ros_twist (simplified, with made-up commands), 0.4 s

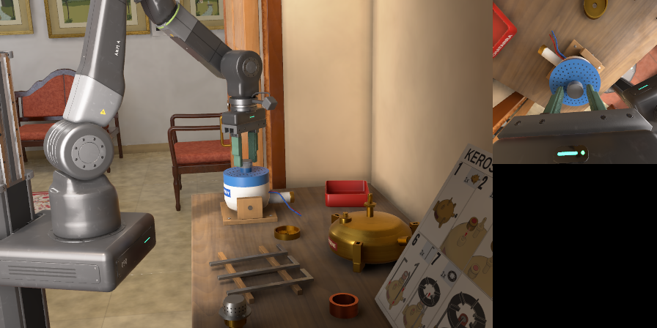R 368 241 989, -1 0 -100, -48 -88 1, 44. Base. Camera 665 -1117 1325, -21 95 -24, 98 20 -4

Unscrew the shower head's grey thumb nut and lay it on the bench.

twist: {linear: {x: 0.000, y: 0.000, z: -0.016}, angular: {x: 0.00, y: 0.00, z: 0.00}}
gripper: {position: 0.004}
cmd_vel: {linear: {x: 0.000, y: 0.000}, angular: {z: 0.000}}
